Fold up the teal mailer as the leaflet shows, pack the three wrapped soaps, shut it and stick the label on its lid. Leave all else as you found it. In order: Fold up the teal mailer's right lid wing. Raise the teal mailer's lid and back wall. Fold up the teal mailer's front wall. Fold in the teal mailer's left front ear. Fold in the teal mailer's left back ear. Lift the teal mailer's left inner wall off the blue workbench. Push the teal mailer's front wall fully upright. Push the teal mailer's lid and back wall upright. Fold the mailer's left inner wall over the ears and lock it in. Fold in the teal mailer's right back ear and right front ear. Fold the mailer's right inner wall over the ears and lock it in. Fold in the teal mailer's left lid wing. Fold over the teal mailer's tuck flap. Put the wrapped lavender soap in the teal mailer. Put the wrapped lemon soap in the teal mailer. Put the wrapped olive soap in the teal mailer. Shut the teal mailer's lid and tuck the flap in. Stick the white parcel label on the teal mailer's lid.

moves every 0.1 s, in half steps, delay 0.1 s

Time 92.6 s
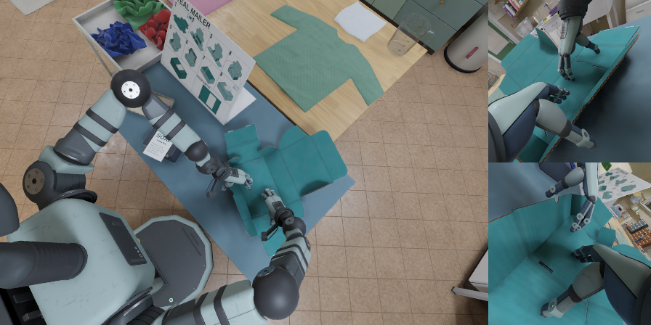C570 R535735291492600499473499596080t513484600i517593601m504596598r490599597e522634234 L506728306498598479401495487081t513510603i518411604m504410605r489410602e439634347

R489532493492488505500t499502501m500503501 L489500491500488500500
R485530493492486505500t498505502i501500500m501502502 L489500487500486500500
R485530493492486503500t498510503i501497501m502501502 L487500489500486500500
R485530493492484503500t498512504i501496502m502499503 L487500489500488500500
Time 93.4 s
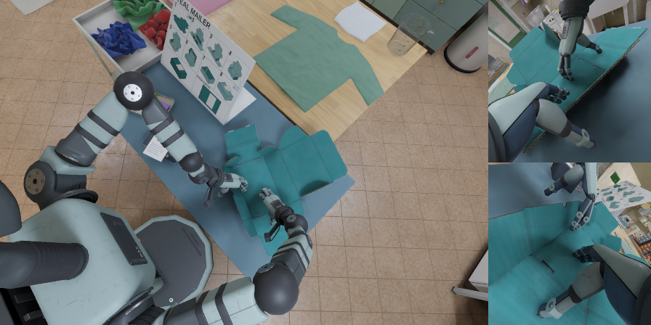C570 R533735291493600498458499591080t518482599i514594601m500599597r489599597e522635236 L501728301502598478405495470081t513510603i518411604m504410605r489410602e442632342

R480530495490484503500t496518505 L487500493500490500500e509502491
Le506502494
R483530493492492503500t496515504i504495502 L498500502500498500500
hold
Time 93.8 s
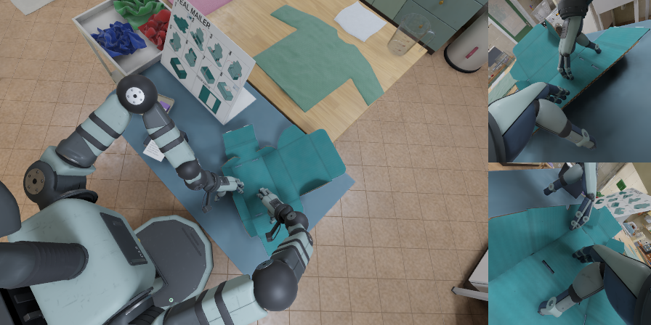C570 R533735292493600497453499588080t517484600i513593601m501598598r489599597e521636237 L499729300503598479407495464081t513510603i518411604m504410605r489410602e443632341

Rt496513504i504496502m503498502
R487528493494496504500t496512503i504497501 L499502508500502500500
R489524493496496506500t496511503i504498501 L496504522500504500500
R496520494500498506500t497509503m503499502 L495506536500506500500
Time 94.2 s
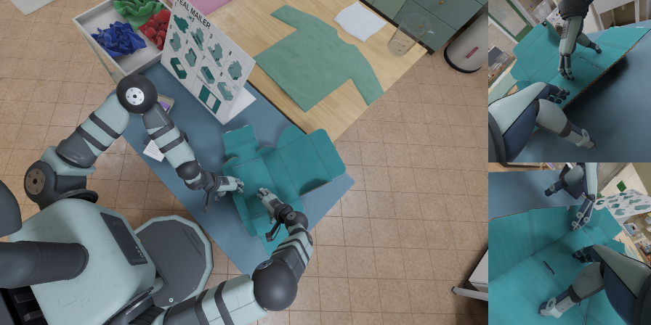C570 R532735292492600497452498588080t516483599i515592601m501598598r490599597e522636237 L499729302503598479407495465081t513510603i518411604m504410605r489410602e442632343

R498514496504500506500i502500500 L495508540500506500500
R500510496509500507500t497508503 L495508538500506500500
R502504496511500507500t497507502i501502499m501500500 L495506536500506500500
R504502496511500507500t496499500i501506498m500501501 L492506531500506500500
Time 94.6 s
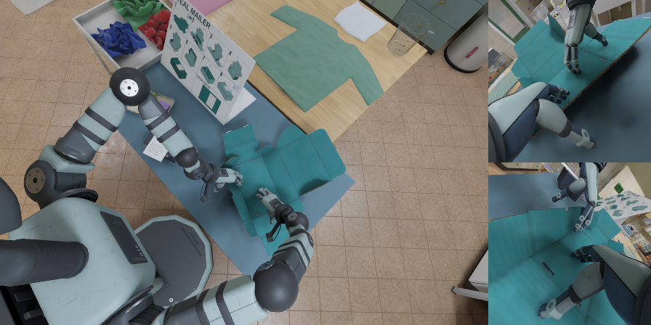C570 R532734292490599500452495588080t516482599i517592601m504597600r490599597e523637235 L498730309502598479405495468081t513510603i518411604m504410605r489410602e436634349

R502504498t495498499 L487508519
R500504498506500504500t494498499 L484508505
Rt493499499
R500504496
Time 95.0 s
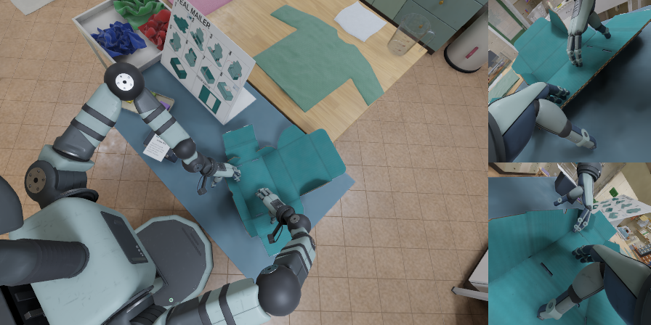C570 R532734292488599503453491588080t516480598i518597599m503599601r490599597e524638233 L495731313502598478405495470081t513510603i518411604m504410605r489410602e433634351

R500498498500500500500t494501500
Rt494501500
R498500500t496501500
Rt500501501
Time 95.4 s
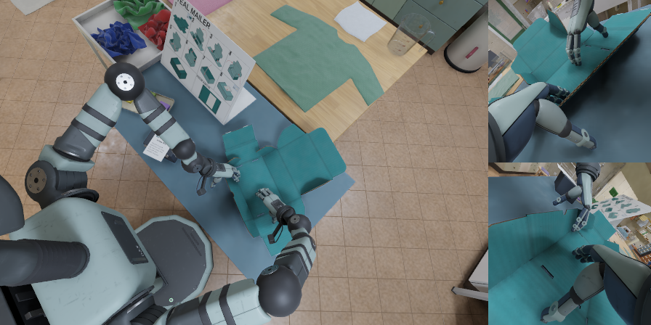C570 R533734292488599503453492588080t510480598i518597599m503599601r490599597e523637234 L496732312502598478405495470081t513510603i518411604m504410605r489410602e433634351

Rt501501501
Rt502501501
R498502498502500502500 L494500496500498500500
R496504496504500504500t502501500 L485500489500496500500
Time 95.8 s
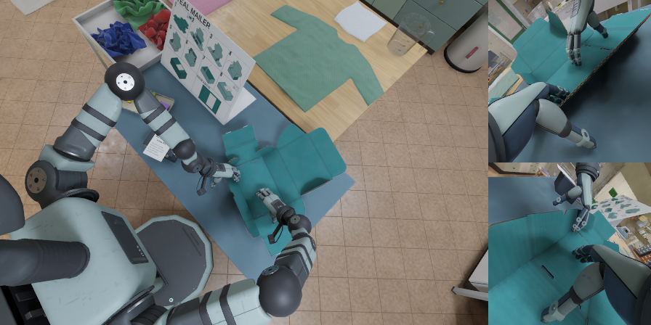C570 R533734292488599504453491588080t511480598i518597599m503599601r490599597e524638233 L495732312502598478405495470081t513510603i518411604m504410605r489410602e433634351

R496504494t502502500 L479500483500492500500
L481500479500488500500
Rt503502501 L482500477500486500500
L484500477500488500500
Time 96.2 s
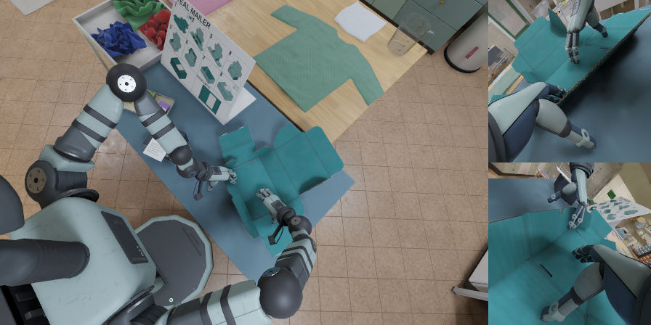C570 R533734292487599504453490587080t513481598i518597599m503599601r490599597e524638233 L491732308504598479408495462081t513510603i518411604m503409605r489410602e436633348

Rt502501501 L484500477500488500500
Rt501502501 L484500477500486500500
R496506498500500500500 L493496484500490500500m500502501
R496510498496500498500 L506488498500496500500
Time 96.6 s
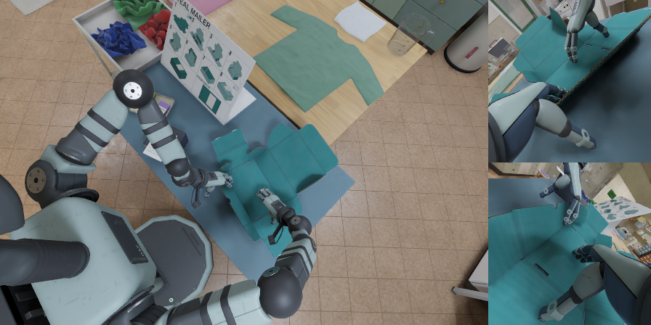C570 R533734292487599504452490587080t515480598i518597599m503599601r490599597e524638233 L489731304505598479411495455081t513510603i518411604m503409605r489410602e441632343

R496512500492500497500t499503501 L514484505m500502501
R496514500492502497500t499503501 L518486505500504500500
R498514500494502498500t499503501 L524494494500508500500m500499499
R498516498494500498500 L529500482500512500500
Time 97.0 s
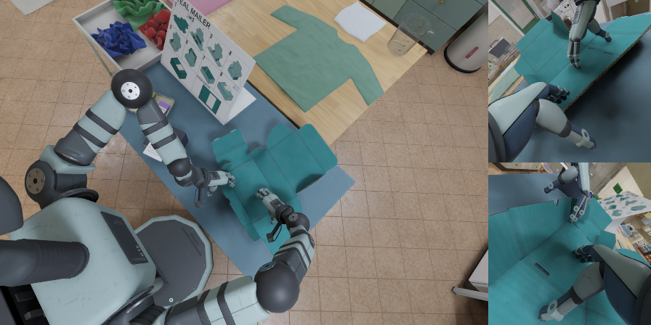C570 R532735292490600499453496588080t514480598i518597599m504599600r490599597e522637236 L493729304505598479410495457081t513510603i518411604m503411606r489410602e441630343

R498518498492500497500t499503501 L532504474500516500500
R496522500492500497500m499498501 L532504476500516500500
R496522500490500499500 L525504482500512500500
Rt497503502
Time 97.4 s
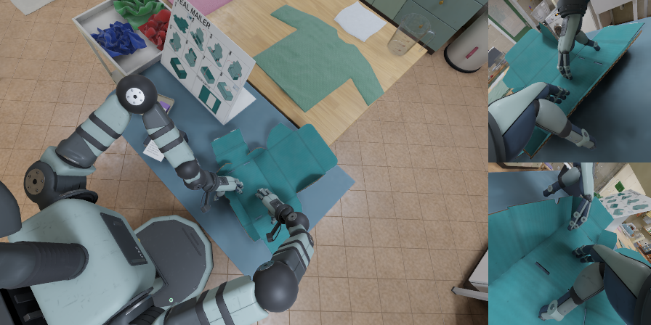C570 R533735292492600498452498588080t515481598i518597599m505600598r490599597e522637237 L500730299502598479406495467081t513510603i518411604m503410605r489410602e444632341

R496522498492502499500m498497504
Rt497503501m497497504
Rt497504501m497497504
Rm497497504 L500500502
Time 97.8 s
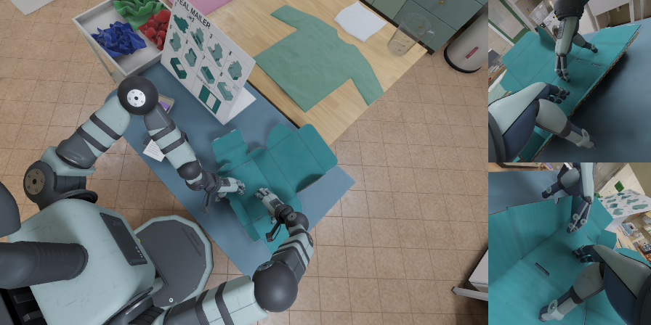C570 R532735292492600499453497588080t514480598i518597599m505599599r490599597e522637236 L500730299502598479406495467081t513510603i518411604m503410605r489410602e444632341

hold
Rm496496505
L498500504
hold
Rm496495504
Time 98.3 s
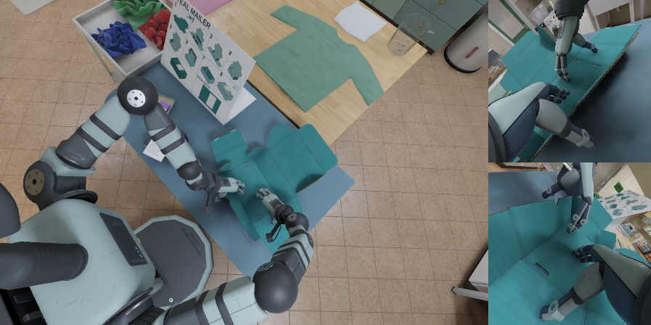C570 R532735292492600500453496588080t513481598i518597599m504599600r490599597e522637236 L500730299502598479406495467081t513510603i518411604m503410605r489410602e444632341

hold
Rt499503502
Rt500503502 L500500506
Rt501503502 L505500514498504500500
Rm495495503 L509500521496506502500
L512500525496506504500e485508519
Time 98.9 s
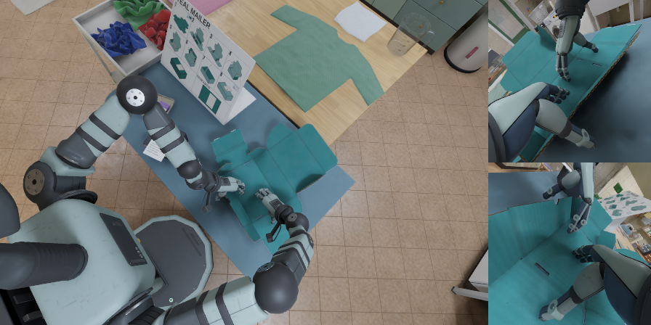C570 R532735292492600500453496588080t514480599i518597599m504599600r490599597e522637236 L501730301501597478405494469081t513510603i518411604m503410605r489410602e442633343

Rt500504501 L514500523496506506500e491506513
Rm495495503 L519496521497504512500e496500504
L525494518495504516500
L529496518494504522500
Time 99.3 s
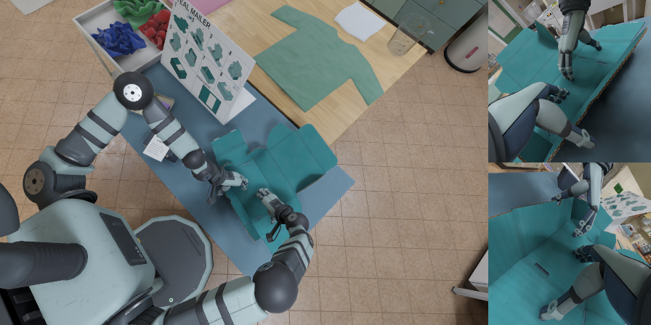C570 R532735292492600500452496588080t514481598i518597599m503599600r490599597e522637236 L504729305493597475405486473081t514512603i518411604m503410605r489410602e441633344

Rt501503501 L529498518492506527500
L525504518492506527500
Rt502503501 L521508515492506523500
Rt503503501 L511510509493504519500t498497501
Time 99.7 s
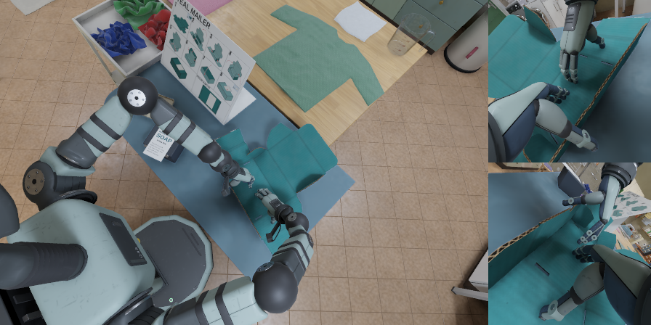C570 R532735292492600499452496588080t514481598i518597599m503599600r490599597e522637236 L508728307476593471408469478081t514512603i518411604m503410605r489410602e446635340

Rt502503501 L502512504495502512500
R498524498488502499500 L498518502497502510500t498496501
Rt501502501m496494503 L496522502497504510500t498495501
L496522502497502510500t498495502m500500501r500499500
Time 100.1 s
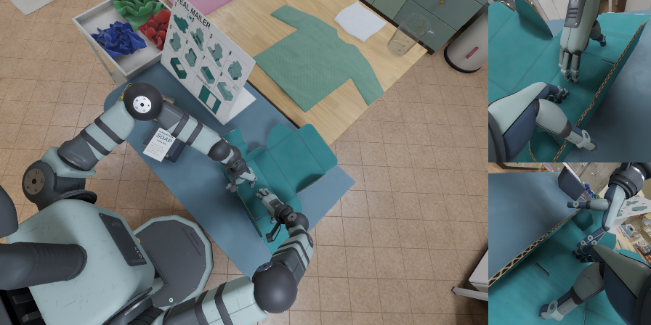C570 R532735292492600499452497588080t515482598i518597599m502599600r490599597e522637236 L510728308469590470410462480081t513513602i518411604m504411605r490411602e448636338

Lm499500501
Rt501501501 L494522500t498496501r499498500
Rt502501501 Lm499499501
Rm498495504 Lt498494502
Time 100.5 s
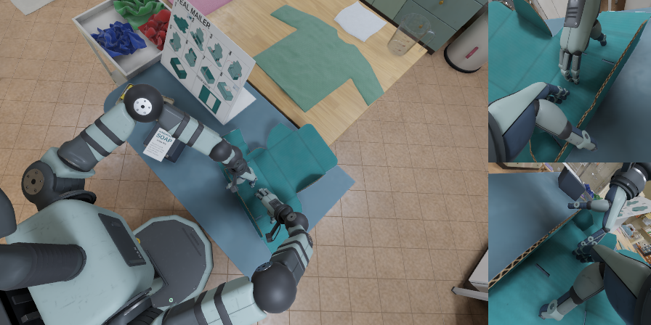C570 R532735292492600499452497588080t515481599i518597599m502598600r490599597e522637237 L510728308469590470410462480081t513513602i518411604m504411605r490411602e448635338

Rt501501501
Lm499499501r499497499
R502512498t505496499i500504497m498499501r500503498 Lt498493502
R504488496t500492496i500507495m498504498r500507495 Lt498492502m498499501r499497499
R507466491488506501500t499488491i500510492m499509493r500510492
R511448487492512503500t495490491i500510492m501509492r500509493 Lt498491502
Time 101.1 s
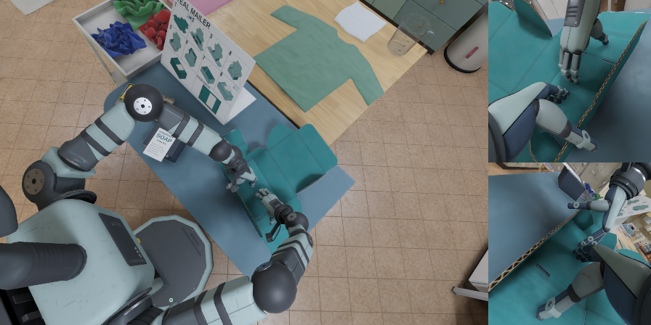C570 R532733291492600496453499588080t517476597i518602596m501600600r489603594e521633236 L510728308469590470410462480081t513513602i518411604m504412605r490412602e448635338

R515444479492522505500t496495494m502506494r500506495 Lt498491502m498497501r498495499
R520448473491532509500t498498497m502505496 Lt497491502
R528454470491540511500 Lt497491502m498497501r499494499
R530458470493542513500m501503498 Lm498497501
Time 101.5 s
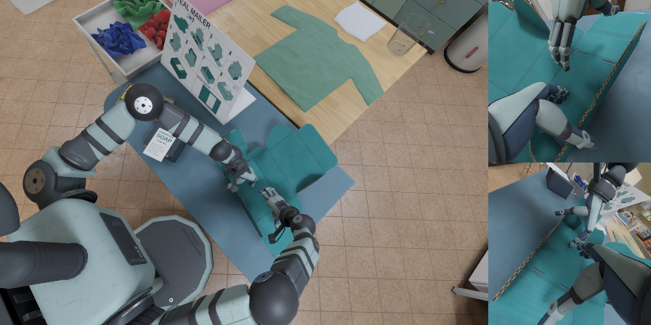C570 R536721286486599492470503595080t513469590i518610589m503609592r489611588e520624229 L510728308469590470410462480081t513510603i518411604m503411605r489411602e448635338

R530462470493540515500
R530470474493538517500 Lm498497500r499494498
R533478478495538520500 Lt498494501
R535486480498536522500 Lt498495500m499496500r499494498
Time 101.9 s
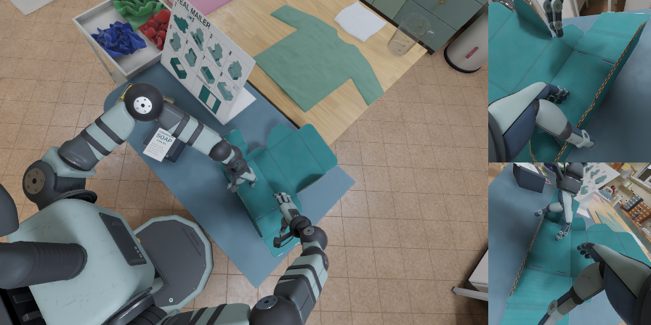C570 R542714280473596494499506600080t513469589i518610589m503611591r489611588e520621220 L510728308469590470410462480081t513509603i518411604m503411605r489411603e448635338

R537492481500536524500 Lt498497500
R537498485500534526500 Lr499493498
R535500486500534526500
R535500486502534526500
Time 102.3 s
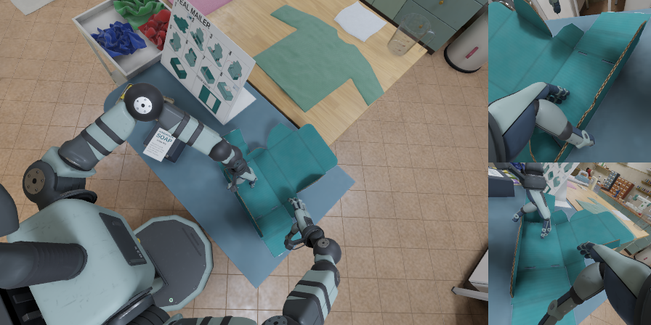C570 R550712276453588504526510596080t513469589i518610589m503611591r489611588e524627212 L510728308469590470410462480081t513508603i518411604m503411605r490412603e448635338

R533502488502534526500
R534504494504534526500 Lr499492497
R532508506506532526500 Lm498495500
R533514516508532526500 Lt499498500r499491497
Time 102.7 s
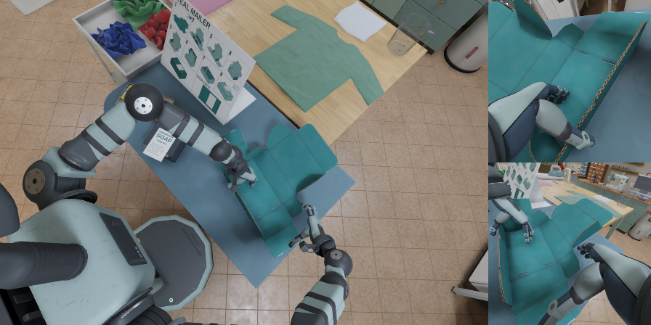C570 R556712275440578519547514587080t513469589i518610589m503611591r489611588e527635206 L510728308469590470410462480081t513508603i518411604m503411605r490411602e448635338

R532518528510530523500 Lm498494500
R529522538513530521500
R528528550517528521500
R528532558519528521500
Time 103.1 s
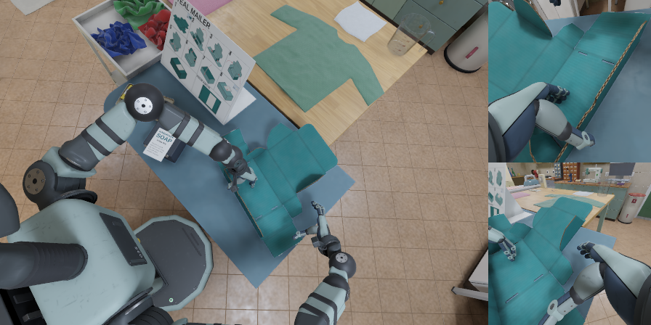C570 R562715281434566537560516578080t513469589i518610589m503611591r489611588e530647206 L510728308469590470410462480081t513507603i518411604m503411605r489410602e448635338

R527534564519528521500 Lm498493500
R527534566519528519500
R520526553515522515500 Lr499491497
R510514527
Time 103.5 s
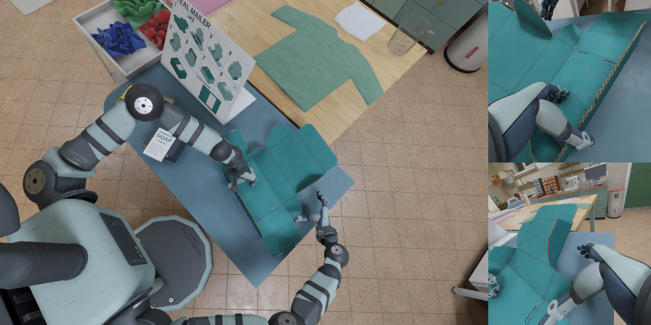C570 R567721294435549558572516567080t513469589i518610589m503611591r489611588e530663212 L510728308469590470410462480081t513507603i518411604m503412605r489410602e448635338

Lm498492500
hold
Lm498491499r499493498
Lr499495499
hold
Lr499496499
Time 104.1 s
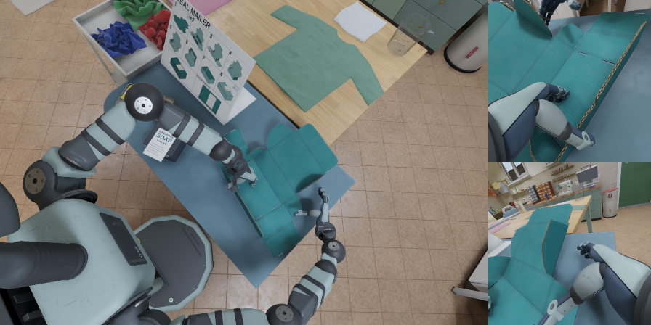C570 R568722296436547560574516566080t513469589i518610589m503611591r489611588e530664212 L510728308469590470410462480081t513507603i518411604m503412606r490407602e448635338

Lm499490499
Lt499499500r499497499
Lr499498499
hold
Lm498489498r499498499
Lr499499500
hold
Lt499499500m498488497
Lr499500500
Lm498487497
Lr499501500
Lr499501501
Lm498487497r499502501
Lm498486497
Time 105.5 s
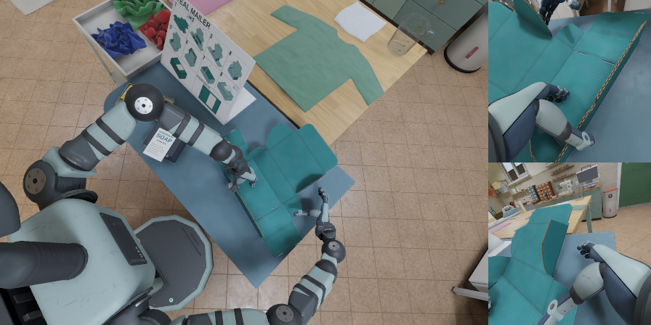C570 R568722296436547560574516566080t513469589i518610589m503611591r489611588e530664212 L510728308469590470410462480081t514506603i518411604m503411605r490408601e448635338

Lr499503501
Lt500499500
Lr499504502
Lm498485496
hold
Lr499505502
Lm498486497
Lt498500500
Lm499487497r498506502
R491502521
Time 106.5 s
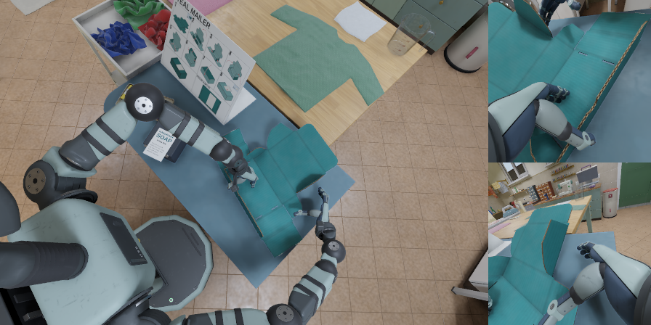C570 R568722296436547560574516566080t513469589i518610589m503611591r489611588e530664212 L510728308469590470409462480081t514507602i518411604m503409604r490408602e448635338

R481502541 Lm499488498
R472500554
R471498550 Lm500488498r499506502
R472492530 Lr499506502
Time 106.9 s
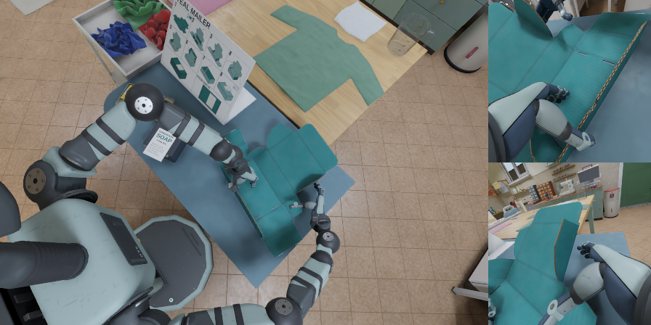C570 R563722306436547560574516566080t513469589i518610589m503611591r489611588e530663217 L510728308469590470409462480081t513508602i518411604m503409605r489409602e448635338

R474486508496498500500 Lr499506502
R475482490494496498500 Lm500489498
R473482484492494499500i500499501 Lr499506501
R471484482492494501500
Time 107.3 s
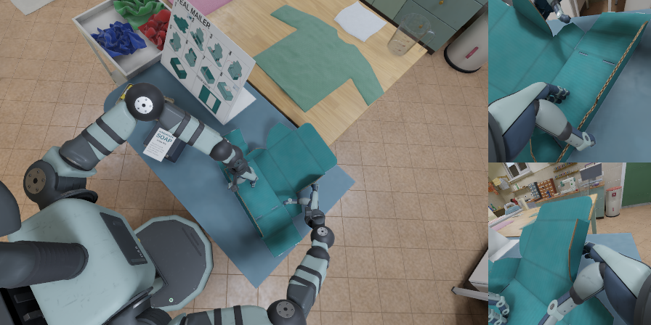C570 R557718305435550557572518567080t513469589i518611589m503611591r489611588e530655214 L510728308469590470410462480081t513508602i518411604m503409605r489411603e448635338

R471486480490496501500 Lm500489499
R470490478488496499500 Lr500498500
R470492478486494499500 Lm499490499r501495499
R470496478484496497500
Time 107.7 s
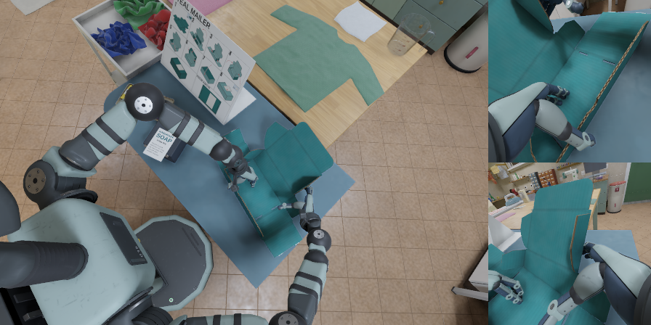C570 R550716299433555550570524567080t513469589i518610590m503611591r489611588e530646211 L510728308469590470410462480081t514507602i518411604m504409605r489412603e448635338

R470498478484496495500 Lm499490499
R470502478481496493500 Lt498498500m499491499
R471506480479498493500
R470510478477500492500e490464501
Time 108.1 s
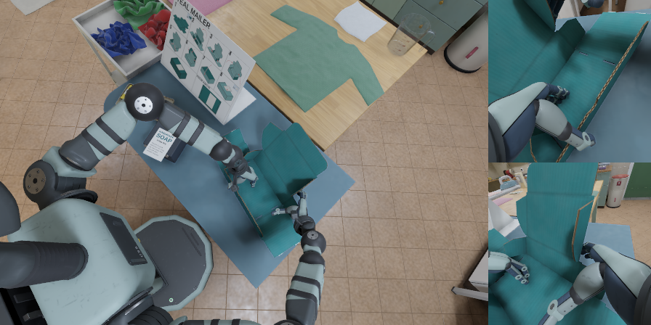C570 R545717294435564542570529565080t513469589i518610590m503611591r489611588e528637210 L510728308469590470410462480081t514507602i518411604m504409605r490411602e448635338

R472512478475500492500 Lt497499501m499491500
R476512476475500490500
R478514475475500486500 Lm499492500
R485512481481500489500
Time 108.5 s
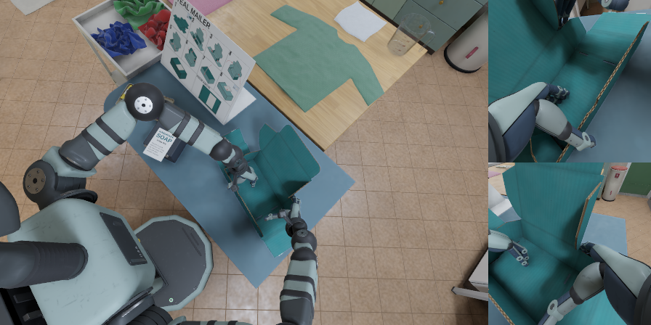C570 R540719289441575530573533560080t513469589i518611589m503611591r490611588e525629211 L510728308469590470410462480081t513509603i518411604m503409605r490410602e448635338

hold
L490524497495502510500
R502502500
Lm499493499
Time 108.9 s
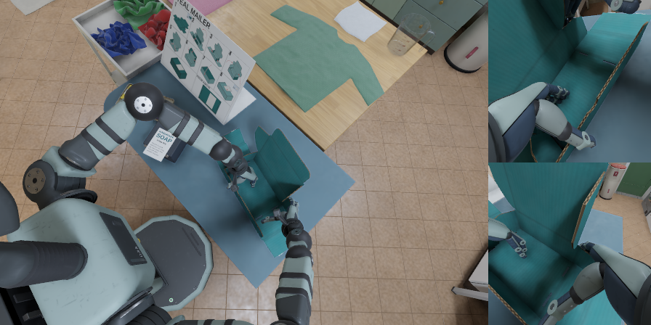C570 R539720287443577527574534558080t513469589i519611589m503611591r490611588e524627212 L510728308469590469409462480081t513509603i518411604m503409605r490410602e447635338

L490524499
Ri498498501
hold
Lm499494500
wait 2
Lm500495501
Lr500499500
hold
Lt497497500m499495501
Ri498499501 Lm499496501
Lr500501500
R496502498498502498500
R487502493497506492500
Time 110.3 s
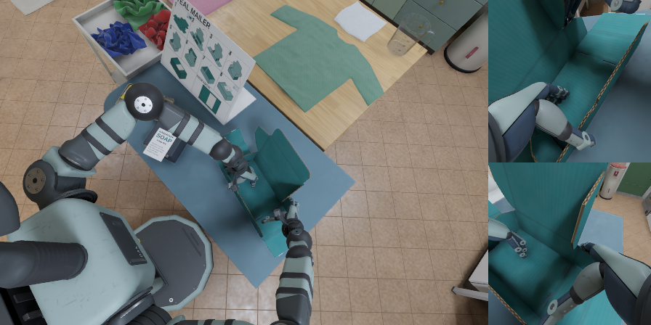C570 R539720287444578527575533557080t513469589i518610589m503611591r489611588e524627212 L510728308469590469409463480081t513508603i518411604m503410605r490410602e447635338

R483502489499510488500
R485504489501512486500
R487506493503512486500
R488508497503510484500 Lm499496500
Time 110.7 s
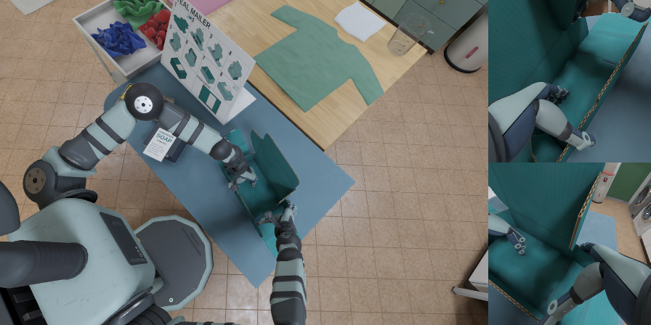C570 R536721286453583532581526552080t513469589i518611589m503611591r489611588e523624210 L510728308469590469409463480081t513508603i518411604m503410605r490410602e447635338

R488510497503512482500
R486512497503512480500
R488512499505512482500i499496503
R490512501505510484500 Lm499497500
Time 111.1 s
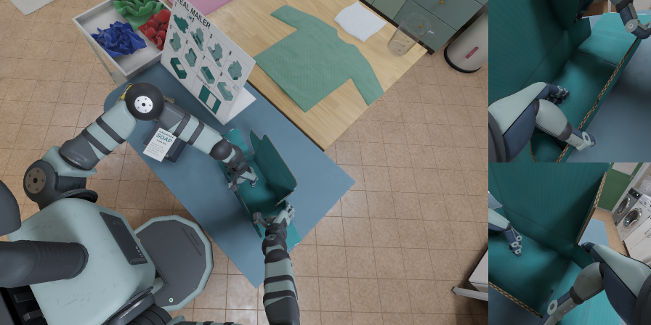C570 R535723285468587537588513546080t513469589i518612588m503611591r489611588e523624211 L510728308469590469409462480081t513508603i518411604m504410605r490410602e447635338

R492512503505508486500
R492512503503508488500t497501500i498494504 Lr500499500
R492512505503506490500 Lt497498500m499497501
Rt497501500i498494504
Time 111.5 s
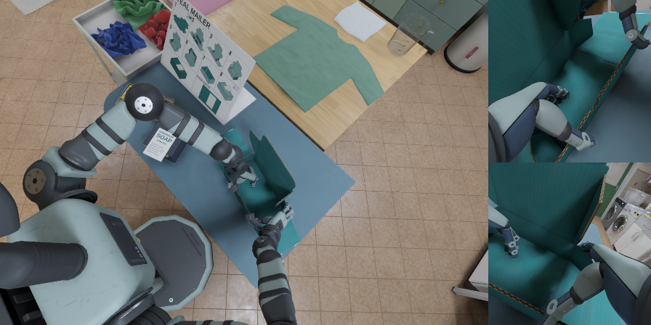C570 R534724285476588541591505542080t514468588i518611589m503611591r489611588e523625212 L510728308469590470410462480081t513508603i518411604m503409605r490410602e448635338

hold
Rt497501501 Lm499498501
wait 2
Rt496502502i499494504
Lr499499500
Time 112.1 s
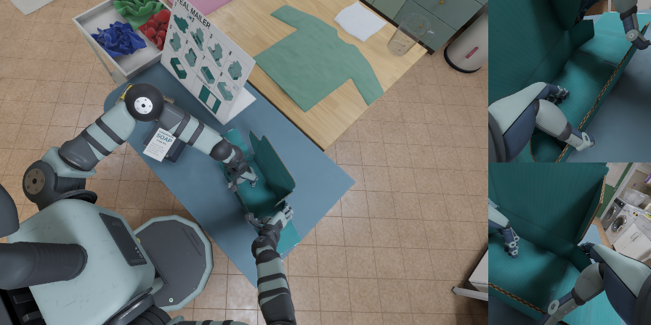C570 R534724285476588541591505542080t514468588i517611589m503611591r489611588e523625212 L510728308469590470410462480081t512508602i518411604m503410605r490410602e448635338

Lt498498500
Rt496502502
Ri500495504 Lm499499501
hold
Lr499499499
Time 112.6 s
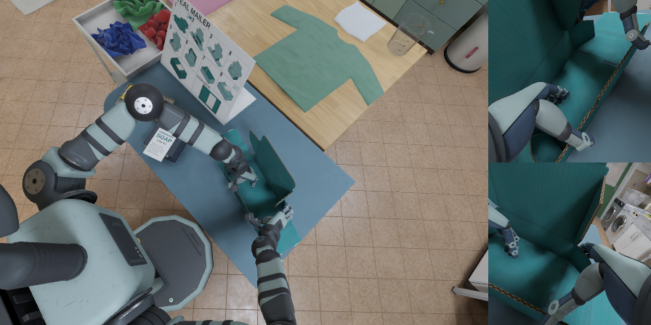C570 R534724285476588541591505542080t513468588i517610590m503611591r489611588e523625212 L510728308469590470410462480081t513507602i518411604m503410605r489410602e448635338

Lt499499500
Rt495503502i500494503 Lm499499502
Rt495503503 Lr500499500
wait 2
Lr500501500
R496514504
hold
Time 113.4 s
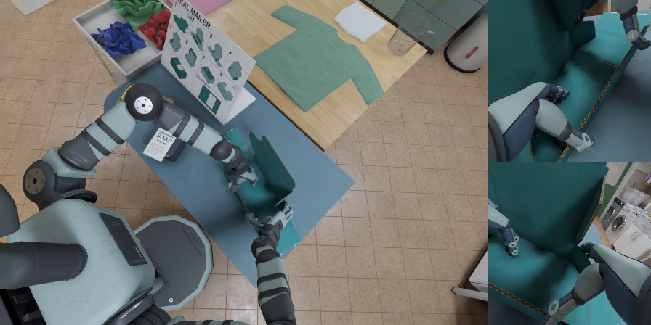C570 R534724285476588541591506542080t513468589i518611590m503611591r489611588e523625212 L510728308469590469409462480081t513508602i518411604m503410605r489410602e448635338

hold
Rt495503503i501496503
Rt495504504
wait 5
Ri500496504 Lm500498501
hold
hold
hold
Ri500495503
hold
Ri500495503 Lm499499500
Ri500495503
hold
Rt494504504 Lm499499501
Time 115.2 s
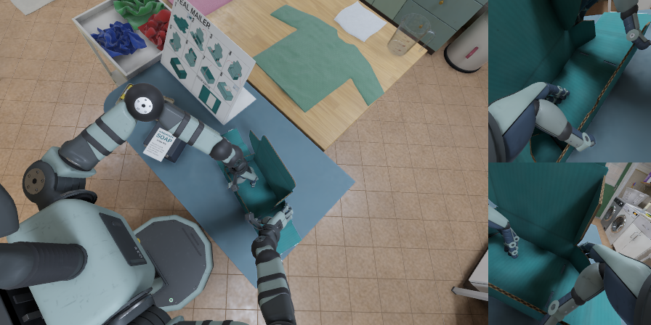C570 R534723285476588541591505542080t513468589i518610590m503611591r489611588e523625212 L510728308469590469410462480081t513508602i518411604m504410604r489410602e448636338

Lr501500501
hold
Ri500495502 Lm498499502
Rt495504503 Lt498498500
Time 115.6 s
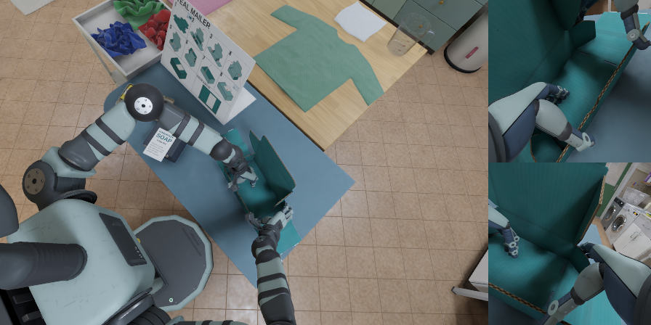C570 R534724285476588541591506542080t513469589i518609589m503611591r489611588e523624212 L510728308469590470409462480081t513507602i518411604m504410605r490410603e448635338

hold
Lm498499501
Rt494504503i500496503
hold
Lr500499500
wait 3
Rt495504502 Lr500499499
hold
Ri500496504
hold
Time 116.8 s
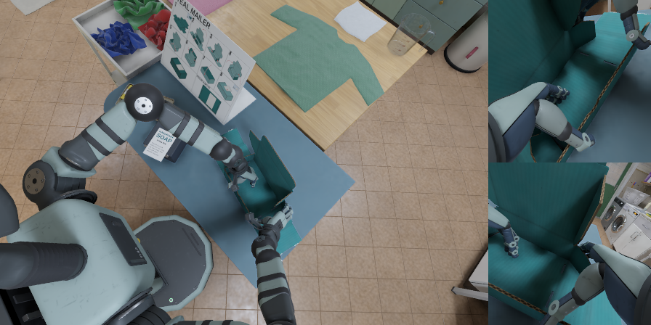C570 R534724285476588541591505542080t513468588i518610590m503611591r489611588e523625212 L510728308469590469409462481081t513507602i518411604m503410605r490410602e448635338

hold
Rt494505504
hold
hold
Ri501496502
hold
hold
hold
Rt495506505 Lr500501501
hold
Lm499500502
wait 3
Lm499499501
